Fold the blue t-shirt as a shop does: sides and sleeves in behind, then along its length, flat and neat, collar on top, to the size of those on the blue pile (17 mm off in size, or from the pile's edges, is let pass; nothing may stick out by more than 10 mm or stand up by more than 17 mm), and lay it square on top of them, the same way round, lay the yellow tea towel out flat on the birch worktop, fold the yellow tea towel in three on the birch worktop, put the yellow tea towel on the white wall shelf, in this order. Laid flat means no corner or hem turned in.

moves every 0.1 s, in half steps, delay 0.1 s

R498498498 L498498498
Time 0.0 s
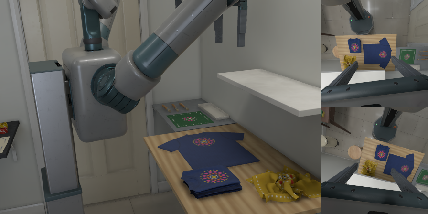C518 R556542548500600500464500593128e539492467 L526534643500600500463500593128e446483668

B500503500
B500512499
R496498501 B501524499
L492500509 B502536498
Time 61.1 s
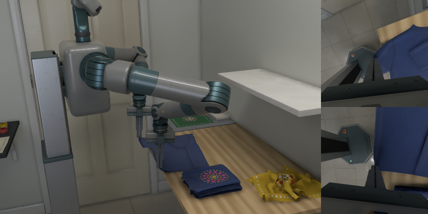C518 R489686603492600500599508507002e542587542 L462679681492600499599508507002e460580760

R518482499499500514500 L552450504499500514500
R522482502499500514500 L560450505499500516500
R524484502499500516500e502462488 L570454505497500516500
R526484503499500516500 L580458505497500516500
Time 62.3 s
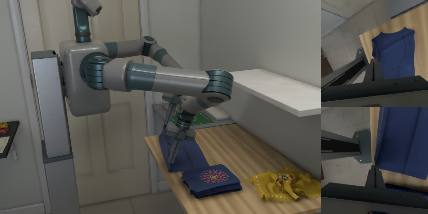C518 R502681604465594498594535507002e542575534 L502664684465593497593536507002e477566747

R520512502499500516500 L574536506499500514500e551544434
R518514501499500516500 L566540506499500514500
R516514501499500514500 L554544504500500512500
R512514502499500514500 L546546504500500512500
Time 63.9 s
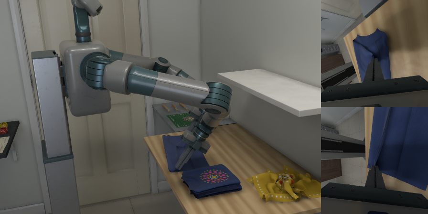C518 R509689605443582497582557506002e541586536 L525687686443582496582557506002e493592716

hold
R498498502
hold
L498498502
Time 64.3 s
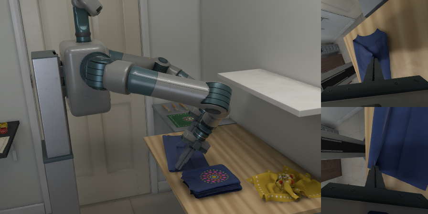C518 R509689605443582497582557506002e541586537 L525688686443582496582557506002e493592717

R497498504
L498498502
L498498502
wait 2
R504498501
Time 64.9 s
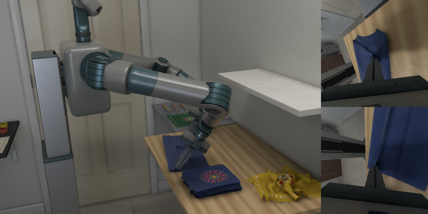C518 R509689605443582496582557506002e541586537 L525688686443582496582557506002e493592717

R510498502 L498500502
R518498501
R522500502 L498502502
R522500502
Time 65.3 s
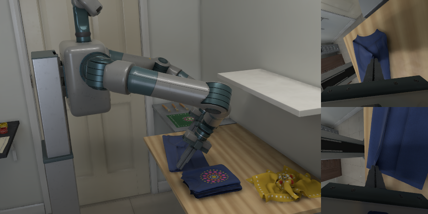C518 R511689605443582496582557506002e541586537 L525688686443582496582557506002e493592716

R518500503
R510500502
R504500501
hold
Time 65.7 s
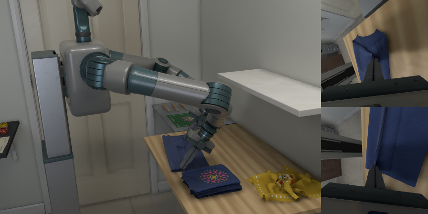C518 R514689605443582497582557506002e541586538 L525688686443582496582557506002e493592716

hold
hold
R494496501500500500511e502496509 L492496499500500500512
R490492500500500500523 L488492500500500500524
R488488500 L488490500
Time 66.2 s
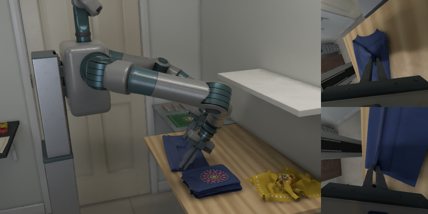C518 R514689605442582496582558506023e541586538 L525688686443582496582557506026e493592716

R490492498 L490490500
R502492500 L504492501e509496485
R518492501 L518492501
R532488504499500496500 L532488502500500498500
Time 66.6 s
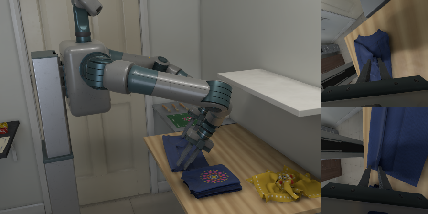C518 R513688605443582497582557506025e541585538 L524687686443582496582557506026e492591718

R540482503499500492506 L538482503501500492506
R540470505501500484500 L538470503501500484500
R536460505502500476504 L536460505502500476510
R526452503504500470500 L526452505502500470500
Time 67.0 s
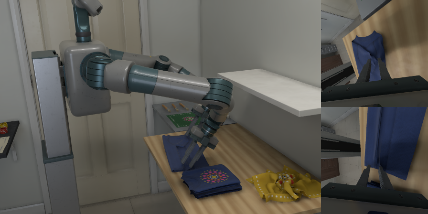C518 R520685606447585497585553506036e542582538 L531684686447585496585553506026e494589715

R516452503504500468500 L516452503502500468500
R508466501502500476500 L508464501500500476500
hold
R500494500
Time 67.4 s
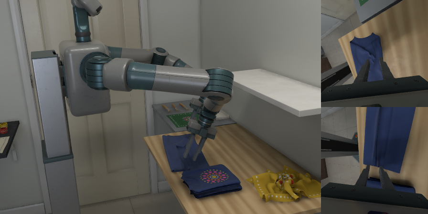C518 R523678606462592498592538507036e542573534 L534677687462592498592538507036e492579725

hold
hold
hold
hold
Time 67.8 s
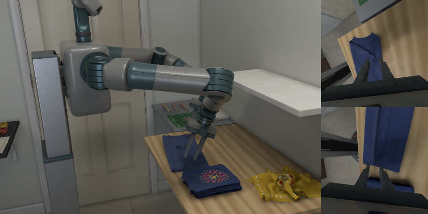C518 R524678606462593498592538507036e542572534 L535677687462593497592538507036e491579726

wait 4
R498498500
hold
hold
R498498498
R496500497 L498498498 B500500502
R497500495498502500500 L499498496500502498500 B500499504
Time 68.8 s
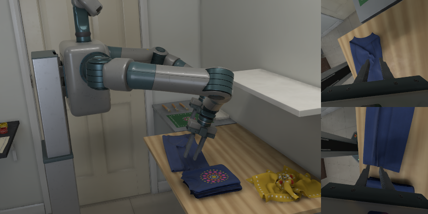C518 R523678606462593498592538507036e542572534 L534677687462593497592538507036e491579726

R495498495 L501498494 B501498506
R493498493500504500500 L502498490500504500500e512498480 B501497507
R492498490500504498500 L504498489500504500500e515498476 B501496509
R492498486500506498500 L507498485500506500500e513502476 B501495510
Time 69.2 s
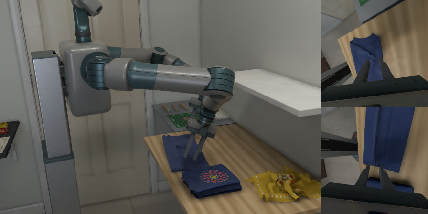C518 R524678606462593497592538507036e544572535 L534677687463593497592537507036e490578726

R491498484500506500500 L505498483500506500500 B501495512
R489498484500506500500 L508498481500508500500 B501494514
R487498483500508500500 L508498479500508500500 B501493516
R487498481500508500500 L510498477500508500500 B502493517
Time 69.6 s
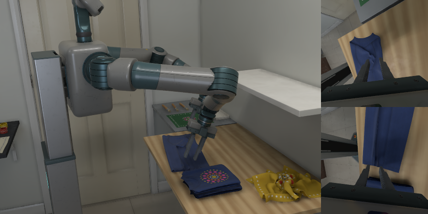C518 R524678606463593498592537507036e547572534 L534677687462593497592538507036e489578724

R486498479500510500500e495494481 L511498476500508500500 B502493518
R484498477500510500500 L511498474500510500500 B502492519
R484498477500510500500 L511498474500510498500 B502491520
R483498472500510500500 L512498470500510498500 B502491522
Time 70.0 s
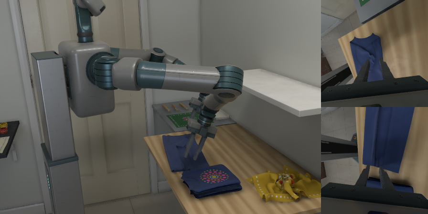C518 R524678607463593498593537507036e552571535 L534677687462593497592538507036e488579721

R482498474500510500500 L514498468500512500500 B502491523
R481498472500512500500 L514500468500512500500 B502491523
R481498472500512500500 L516500468500512500500 B502490523
R481498470500512500500 L514500466500512500500 B503490524
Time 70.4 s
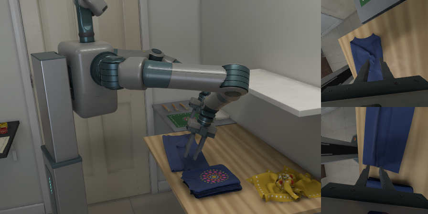C518 R524678607463593498592537508036e557571536 L534676688462593497592538508036e486580718

R481498470500512500500 L514498466500512500500e524504456 B503490525
R481498470500512500500 L514498466500512498500 B502490525
R481498472498512500500 L516498466500512498500 B502490525
R479498470498512500500 L514496466500512498500 B503490525
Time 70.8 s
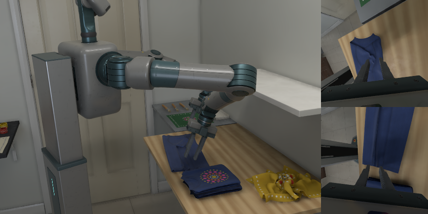C518 R524678607463593498592537508036e564571537 L534677688462593497592538508036e484580714

R481498472500512500500 L515498464500512500500 B503490525
R481500472500512500500 L516500466500512500500 B502490524
R481498470500512500500 L516498466500512500500 B502490523
R481498470500512500500 L514496466500512500500 B502490523
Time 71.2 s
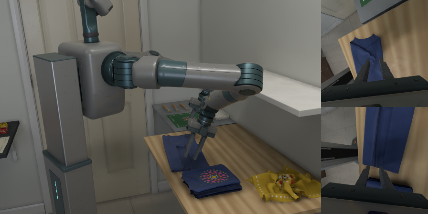C518 R524678607463593497592537508036e570571539 L534677688463593497592538508036e482581710

R483498472500512500500 L512496468500512500500 B502491523
R482498474500510500500 L512498470500512500500 B502491522
R484498477500510500500e495498475 L511498472500510498500 B502491520
R484498477500510500500 L513498474500510498500 B502492519
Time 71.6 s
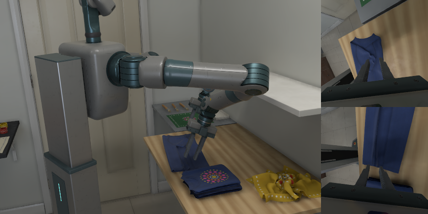C518 R524678607463593497592537508036e576572541 L533677688462593497592538508036e481582707

R486498477500510500500 L513498474500508498500 B502493518
R486498479500508500500 L511498476500508500500 B502493517
R487498481500508500500 L508498477500508500500 B501493516
R489498482500508500500 L508498479500508500500 B501494514
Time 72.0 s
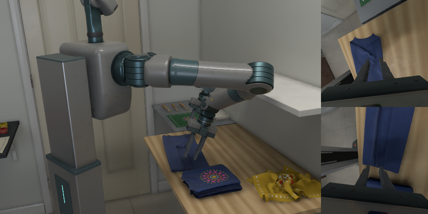C518 R524678607463593497592537508036e580571543 L534677688463593497592537508036e480583704

R489498484 L506498481500508500500 B501495512
R488498486500506500500 L505498485 B501496510
R490498490 L502498488500504500500e510500481 B501497509
R492498490500504500500 L502498490500504500500e510498481 B501497507
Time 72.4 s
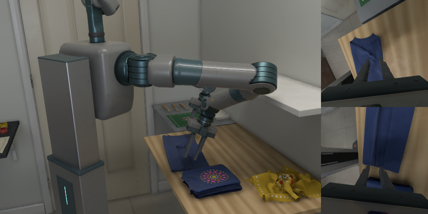C518 R524678606463593498592537508036e583572544 L534677688462593497592538507036e480583701

L501498492 B501498506
R495498495500502500500 B500498504
L499498496
hold
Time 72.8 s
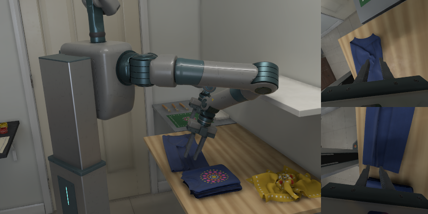C518 R524678607463593498592537508036e585572545 L534677688462593497592538507036e480583700

hold
hold
hold
B496506495
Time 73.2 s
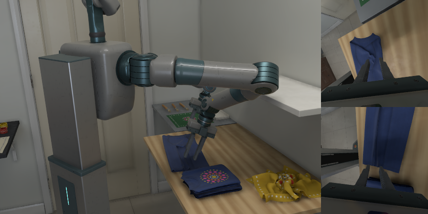C518 R524678606463593498592538507036e585572545 L534677687462593497592538507036e480583700

B489517487
B483526480
B483527479
B488519486
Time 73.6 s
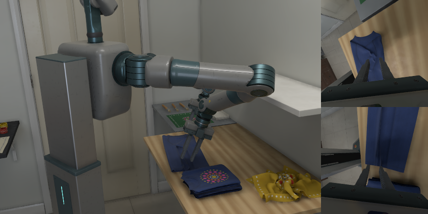C518 R518678604462592499592538504036e576572540 L531677685462592498592538504036e477582700

hold
hold
hold
hold
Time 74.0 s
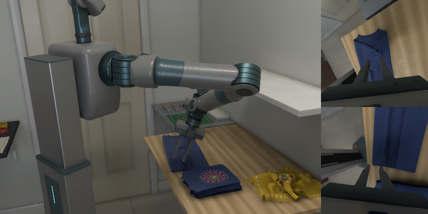C518 R511678603463593500593537502036e569572538 L526677683462593499593538502036e474583698

hold
hold
hold
hold
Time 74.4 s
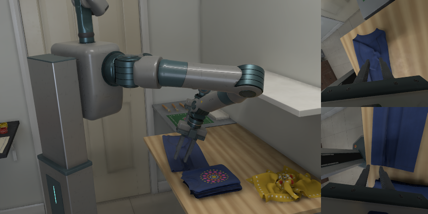C518 R512678603463593500593537502036e569572538 L527676683462593499593538502036e474582699

hold
hold
hold
hold
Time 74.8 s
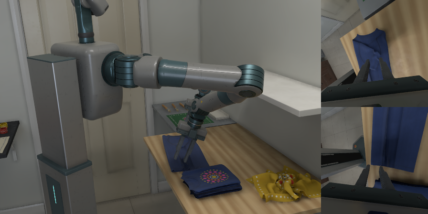C518 R512678603462593500593538502036e569572537 L527677683462592499592538502036e474583698

hold
R502496500498504498500 L494494497500496498500
R508494501499508496500e496508489 L491492492501492496500
R511492504499512494500e495508483 L488488488503486494500
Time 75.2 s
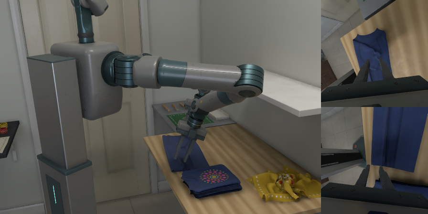C518 R512678603463593500593537502036e569572538 L527677683462593499593538502036e474582699

R514490503497516493500e493510480 L484486485503484492500
R518490503498518491500 L481482480503480492500
R522490504496522491500 L480482476504478491500
R523490506496524489500 L479484472504474491500
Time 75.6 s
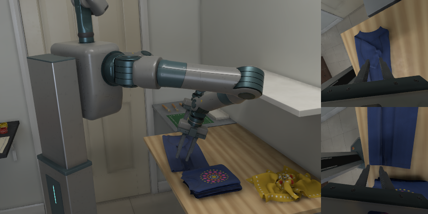C518 R515676603466594502594534493036e568573534 L525675681466594498593534511036e471579704

R527488507494526487500 L480484468506472489500
R527488507494528487500 L478482463506468489500
R529488507495530485500 L477482459506466487500
R529488507495534485500 L476484455505464487500e488472522
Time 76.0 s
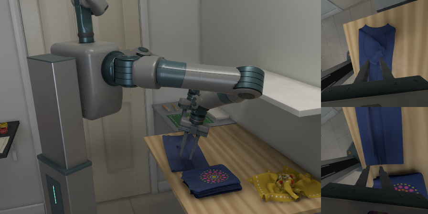C518 R519675604473596503594527479036e568572533 L522672676472596497592528527036e468575710

R531490508493534482500 L475486451507462485500e486472522
R533492506493536482500 L475488447507462485500e491476515
R531492506493538482500e504496513 L474490442507460485497e495476507
R531492506493538482500 L475490438507458485497
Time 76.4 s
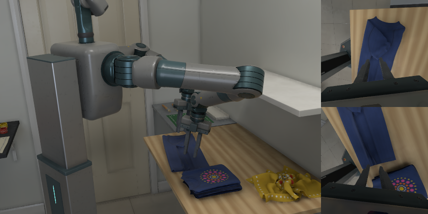C518 R525674605482598504590518459036e568572532 L518670668482598496586518547036e465570714

R529494507493540482500 L476492434507456485500
R528496505493540482500 L476496431507456483500
R528498505493540482497 L477496429507456483500
R526498505495540485500 L477496427509456485500
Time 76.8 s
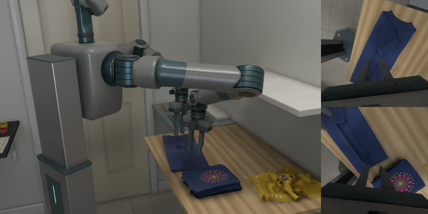C518 R530673607493600503579507439036e569572535 L514669657492600497573508568033e466566714

R524500504498542491500 L475498424508456487500
R522500504501542496500 L478502423508456491500e536498450
R520504502504542501500 L480506421507456495500e539504442
R520506502506542501500 L483510417507456497500e543510435
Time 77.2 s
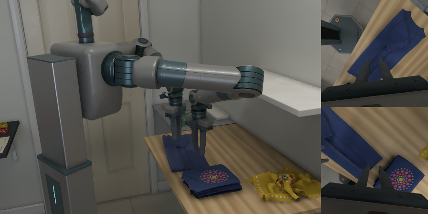C518 R535673607499600501563502422033e569573536 L511669645500600501554499584033e470563708

R518510501506540501500e494504479 L483514416504458499500e541524434
R516510503506538501500e495502483 L483518416504460499500e534550437
R514510503506536501500 L487520418504460499500e524566446
R512512502506534501500 L488522421504462499500e520584445
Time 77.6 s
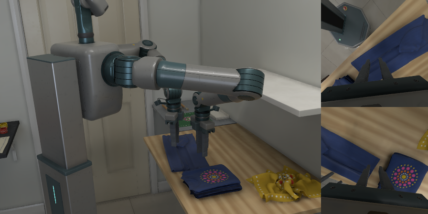C518 R538675607499600505542505410033e568574532 L508671631501600505531495595033e477566697

R512512502504532503500 L490522425505466497500e516582444
R508512501504530503500 L491520427505470497500e512582445
R508510501504528501500 L490518433504472499500e508578447
R506510501504524501500 L493518440504474499500e504578448
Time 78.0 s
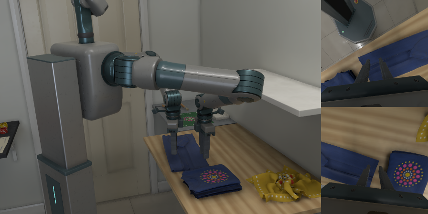C518 R541677608499600508524508403033e567575530 L507675618500600508511492599033e480580688

R504510501504520501500 L492518446502478498500e498576455
R504508501504518501500 L494514454502482498500e495568460
R502506500502514500500 L495512462502486498500e494558466
L496506477502490498500e496536477
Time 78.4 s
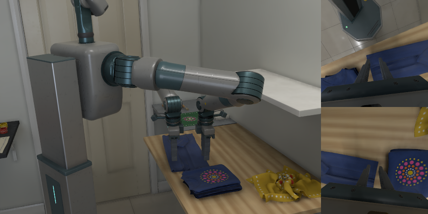C518 R542679608499600510511510401033e566576528 L506679608499600510497490600033e480592680

R498500500500504500500 Le498516487
hold
L498498500
hold
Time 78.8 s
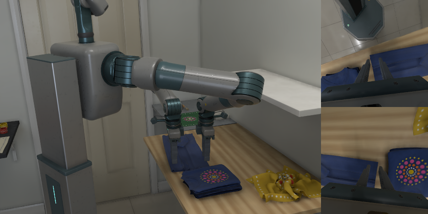C518 R543680608499599510507510401033e566576528 L506680605499599511493489599033e479597677

hold
R496502499 L498502500e496512499
R496508501 L498508500e492524501
R496514501 L498514500e488534498
R493520503 L498522500e489536496
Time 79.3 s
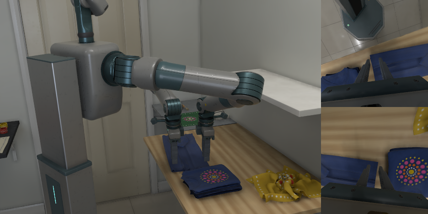C518 R542680608499599510507510401033e566576528 L506680605499599511493489599033e479598677

R493526503 L500526500e489532494
R494532501 L498532500e491528492
R496534501 L500534500e493522493
R496534499 L498536500
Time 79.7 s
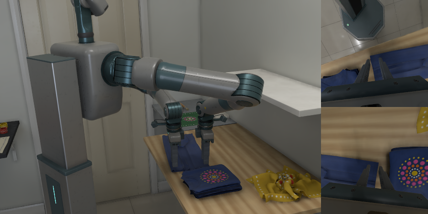C518 R542684608499599510507510401033e567579530 L506684605499599511493489599033e477604676

R498530502 L498532498
R498528500 L498528498e487532494
R498522500 L498520500e485536495
R496516499 L496516501500500500497e482536497
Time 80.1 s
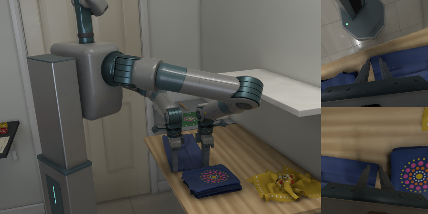C518 R542690608499599510507510401033e567582532 L506690605499599511493489599033e476607675

L498508500500500498509e490522498
hold
L498502500
hold
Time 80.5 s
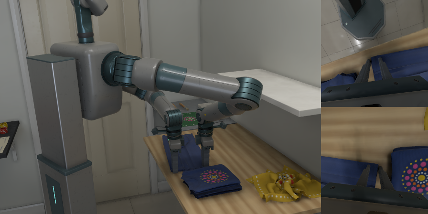C518 R542692608500599510507510401033e567582533 L506692605500599511493489599032e474612675

hold
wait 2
R498502500500500500495 L498502500500500500496
hold
L498502500
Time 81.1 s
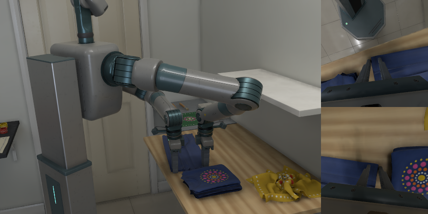C518 R542692608499599510507510401028e567583533 L506692605499599511493489599028e474612675

hold
R498502500500500500497 L498502500498500500497
R498502500500500500496
L498502500500500500497
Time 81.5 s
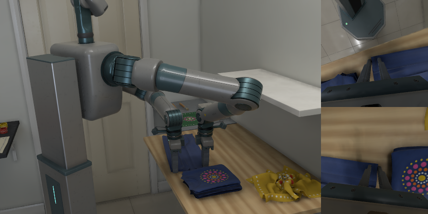C518 R542692609499599511507511401025e567583532 L506692605499599511493489599025e474612675

L498502500500500500500
R498502498500500500496 L498502500500500500497
hold
hold
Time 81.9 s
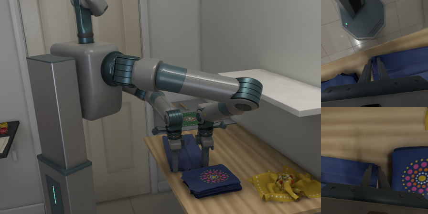C518 R542692609499599511508511401020e567583532 L506692605499599511493489599020e474612675

hold
R498502498498502500496 L498502500500500500496
hold
R498502498498500500497
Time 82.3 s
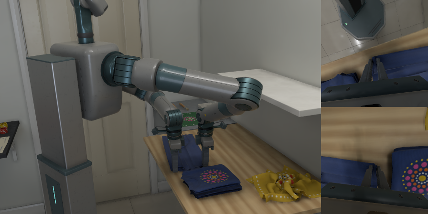C518 R542692609499599511507511401017e567583532 L506692605499599511493489599016e474612675

hold
R499504496498500500497 L496502499498500500496
hold
hold
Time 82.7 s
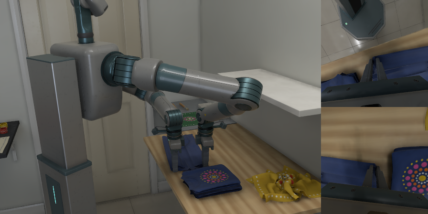C518 R542692609499599511507511401012e567583532 L506692605499599511493489599013e474612675

hold
R499504496498500500494 L498504498500500500493
R499504496498500500494 L498504498500500500493
R498504498 L498504500
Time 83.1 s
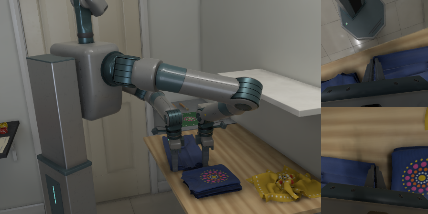C518 R542692609499599511507511401005e567583532 L506692605499599511493489599006e474612675

hold
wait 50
R498496500 L498496502
R498488502 L497488504
R497478506 L497478508
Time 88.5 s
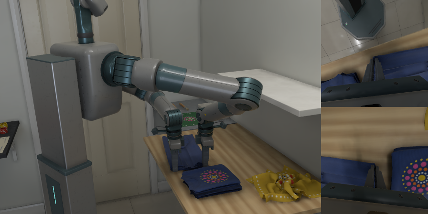C518 R542692609499599511507511401005e567583532 L506692605499599511493489599006e474612675

R497468508 L496468509498500500490
R496462511 L496462511
R495458513 L495460513500500500500
R495456517e507476507 L495458517
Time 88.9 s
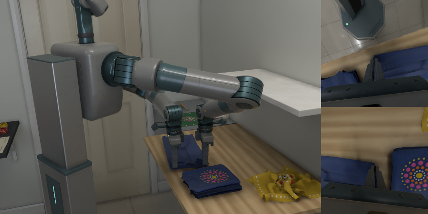C518 R542687610499599510507510401005e567581532 L506687607499600510493490599004e474610678

R494454521 L496454522
R493450525500500498500 L495450526500500498500
R493448529 L493448529
R493444535501500496500 L491446535500500498500
